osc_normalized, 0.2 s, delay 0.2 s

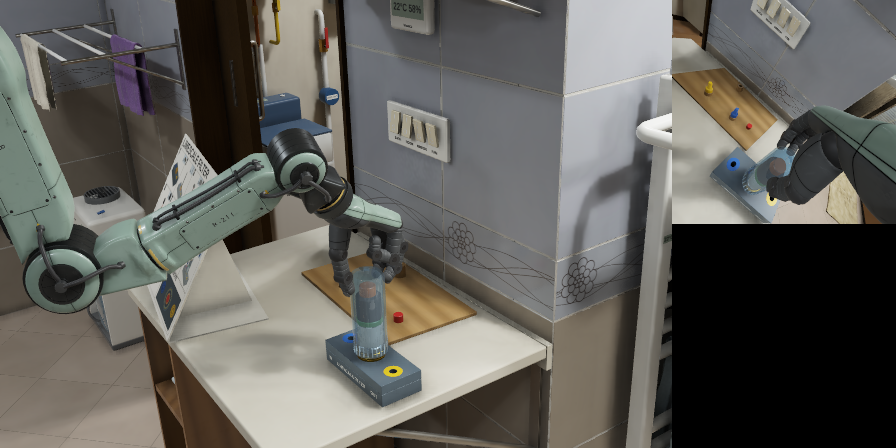R 563 -88 182, 0 0 -100, 99 16 0, 48, tips 20 21 149, 31 88 150, 8 89 149, -13 52 67. Base. Camera 6 -1056 753, 43 81 -39, 87 -49 -7

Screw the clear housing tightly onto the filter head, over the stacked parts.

[0.003, -0.002, -0.001, 0.005, 0.004, -0.380, 0.41, 0.000, 0.000, 0.000, 0.000, 0.000, 0.000, 0.000, 0.000, 0.000, 0.000, 0.000, 0.000, 0.000, 0.000, 0.000]
